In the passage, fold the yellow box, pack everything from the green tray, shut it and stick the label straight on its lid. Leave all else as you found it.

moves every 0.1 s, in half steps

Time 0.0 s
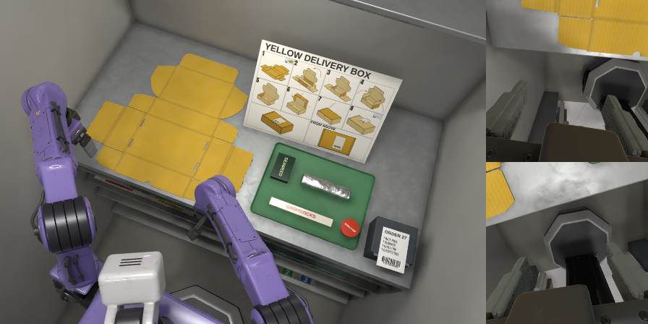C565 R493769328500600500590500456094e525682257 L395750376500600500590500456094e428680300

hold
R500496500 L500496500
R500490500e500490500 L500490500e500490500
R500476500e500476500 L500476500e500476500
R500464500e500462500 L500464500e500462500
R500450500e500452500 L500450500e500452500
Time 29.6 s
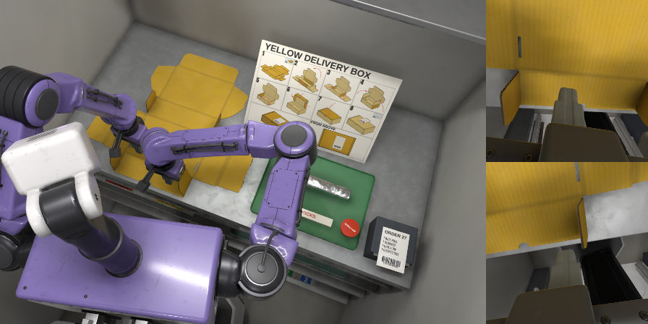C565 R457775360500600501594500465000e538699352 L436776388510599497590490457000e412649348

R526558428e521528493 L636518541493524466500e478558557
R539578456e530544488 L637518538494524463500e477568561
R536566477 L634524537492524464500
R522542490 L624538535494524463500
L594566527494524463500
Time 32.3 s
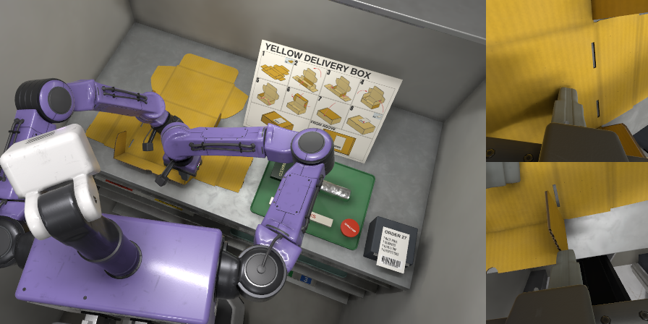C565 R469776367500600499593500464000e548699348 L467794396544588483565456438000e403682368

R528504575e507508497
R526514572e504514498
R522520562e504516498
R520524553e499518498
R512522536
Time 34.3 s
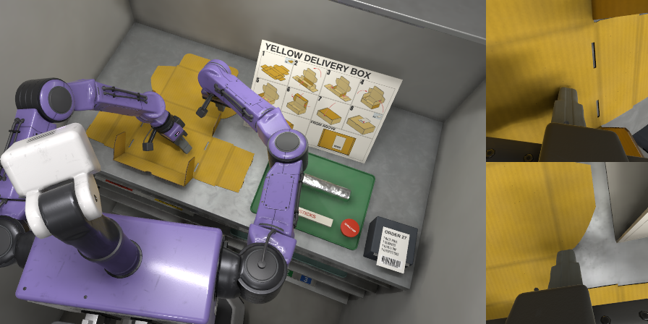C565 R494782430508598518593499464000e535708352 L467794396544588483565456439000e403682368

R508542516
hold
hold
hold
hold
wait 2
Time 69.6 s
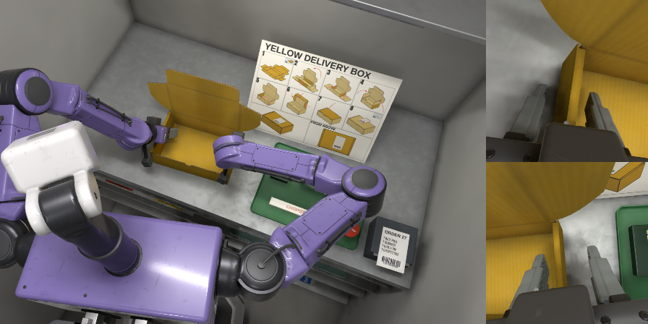C565 R509772390515583553597498477050e576703325 L450788411529581552594485470049e396671365

R594472431479458492500 L498482496478504481500
R600488425479458492522 L494474492468508488500
R601498423479458492500 L492464488460512499500
R604504424479456492500 L491454484457512507500
R606508425477456493500 L491440484456512514500
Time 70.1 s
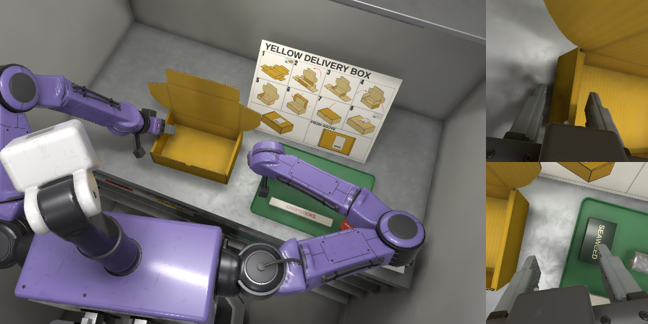C565 R529767375505590543599491509072e588699297 L449783409538587532591471470049e394664363

R608510424477456493500 L489426485460510518500
R606512425477458493500 L478408490470508521500
R605510423479458492500 L463398495481504520500
R604510425479458492500 L436400501487502524500
R605510423479456492500 L413408503488502527460
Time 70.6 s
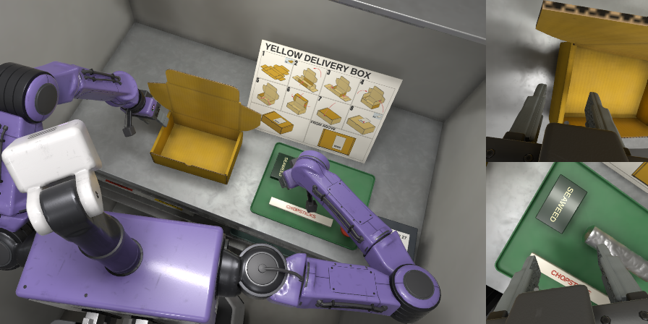C565 R550769360498596529591489539072e588700271 L444766407528595513593477470049e410649350

R606510425479456492500 L399416505488502532460e534464445
R608510424479456492500 L392422505487502534462
R609510426478456490500 L389424507485502535500e516480464
R611510425478456490500 L393428507487502534500e500482476
R609510426476456491500 L419446506490502527500
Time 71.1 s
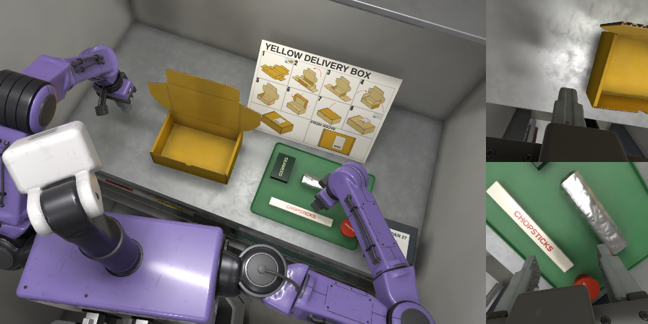C565 R572771346497599515575492566072e584702255 L424750408507600504595494470000e414643341

R607516426476458491500
R595538434479462492500
R581560445481468493500
R553556462489478494500
hold
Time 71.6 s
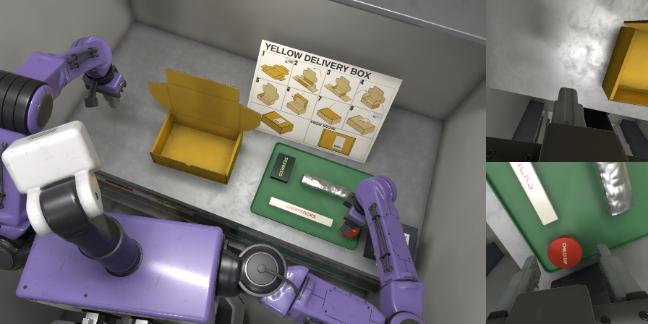C565 R589778333499600501556499583072e583702252 L418746409500600502595500470000e414642340

hold
R503502497 L497500499
hold
hold
hold
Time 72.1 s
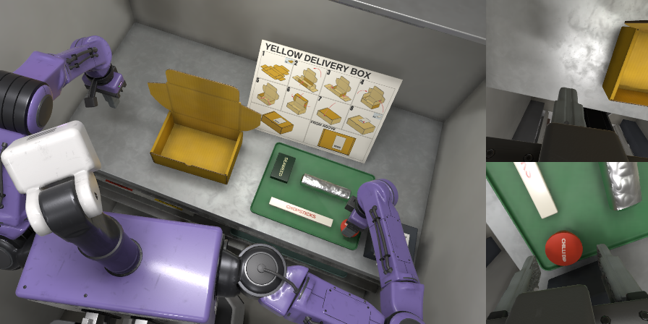C565 R591780332501600500554499584072e582702252 L418746409500600502595500469000e414642340

hold
R499500498
R499498498 L497500499
hold
hold
hold
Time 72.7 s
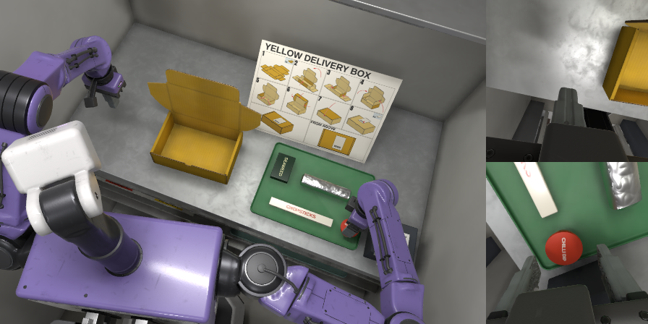C565 R591779332501600500554499584072e582702251 L418746409500600502595500470000e414642340

R500520496498500501494
R498540492
R498558492
R499562494
R501552497
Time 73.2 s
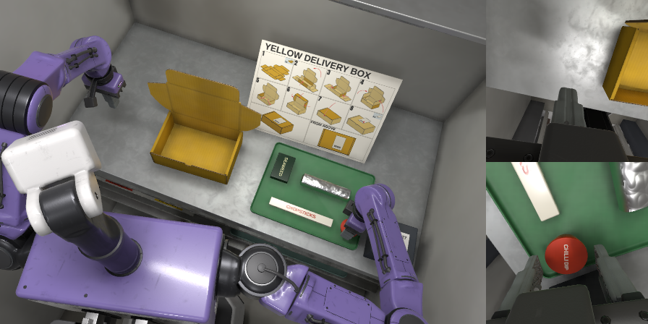C565 R591787331500600499554500584066e583702253 L418746409500600502595500470000e413642340

R501540497
hold
R499512498
hold
R500502500500500500483
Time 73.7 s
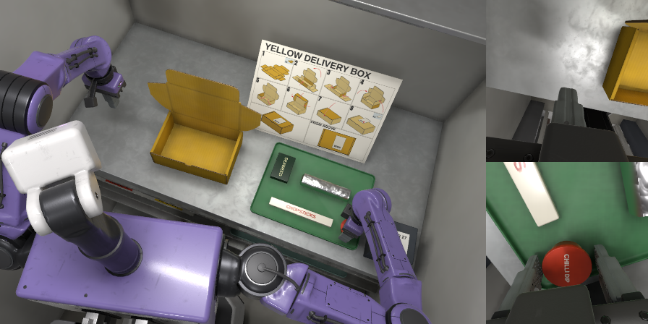C565 R591792331500600500554500584066e584702255 L418746409500600502595500470000e414642340

R500500500
hold
hold
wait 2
R500456500
R496412502500498500500
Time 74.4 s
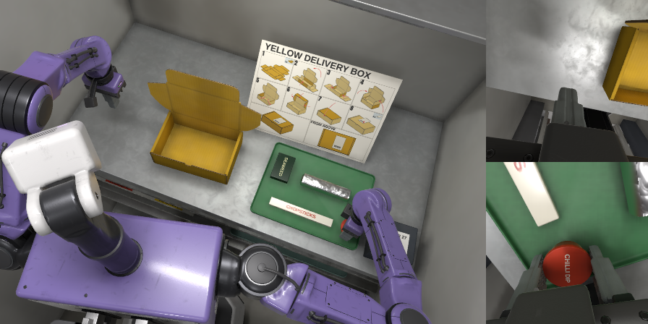C565 R591791331500600499554500584055e584702254 L418746409500600501595500470000e414642340

R486380509502496499500
R471378518500492500500
R442404536500490500500
R415438555498490501500 L500500500
R395468568498490501500
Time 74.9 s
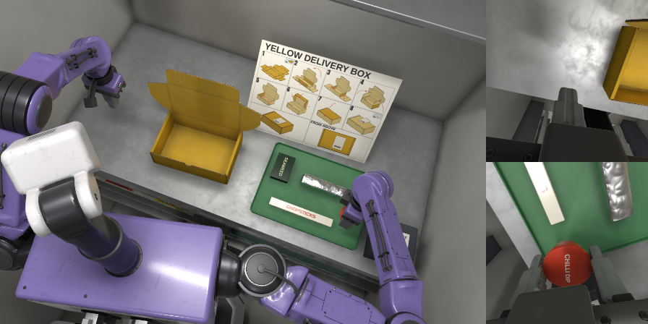C565 R583771335500600500550499586055e583701253 L418746409500600502595500470000e414642340

R385484575498490501500
R379492578501490502500
R379494578501490502500
R379496578503490501500
R379496578500490500500
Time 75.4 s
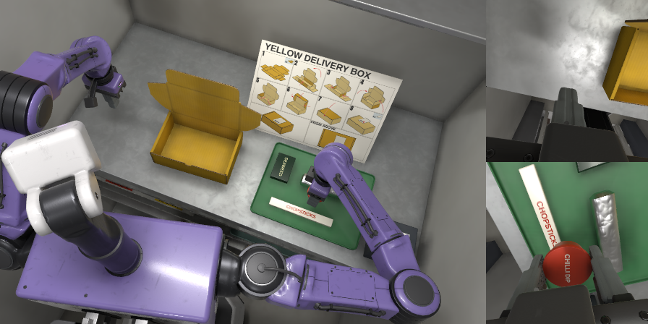C565 R561769351500600500544500590055e589700273 L418746409500600502595500470000e414642340

R379498578500488500500
R379498578501488502500
R379498576501490502500e480496639
R379496576503490501500e471498637
R378496574503490501500e457498636
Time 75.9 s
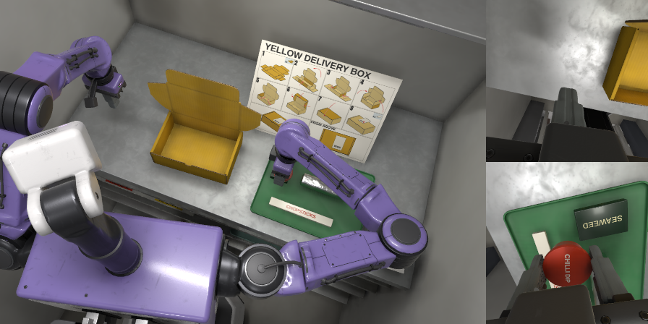C565 R537768366500600499538500593055e587699301 L418746409500600502595500470000e414642340

R378498574503490501500e447498634
R374500571501490502500e438498628
R373502567501490502500e429500623
R371504564501492502500e419502616
R372506561e412504606
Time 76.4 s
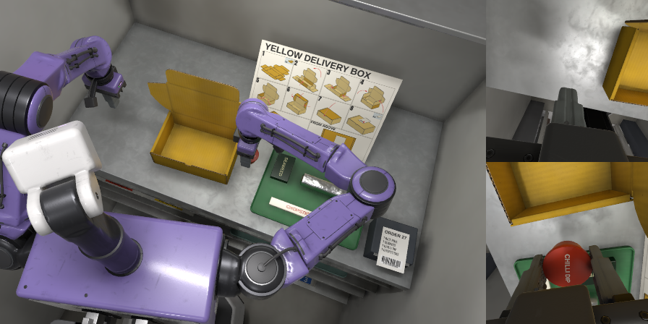C565 R512769380500600499531501595055e575698326 L418746409500600502595500470000e414642340

R376520557e407514595 Le499500498
R387532552e410520581
R420530537e433520555
hold
hold
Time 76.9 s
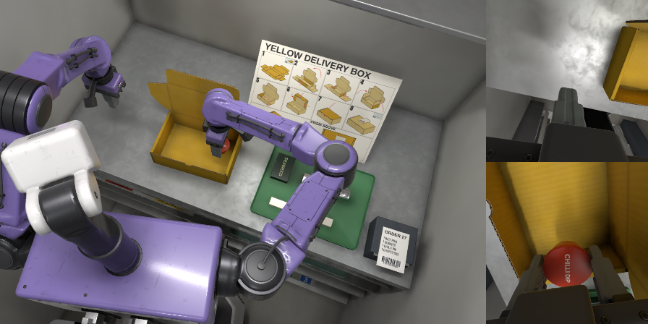C565 R493773389500600500530500595055e559701341 L417747409500600501595500470000e414642340

R496502502
hold
hold
R499532503
R499564503499498498500
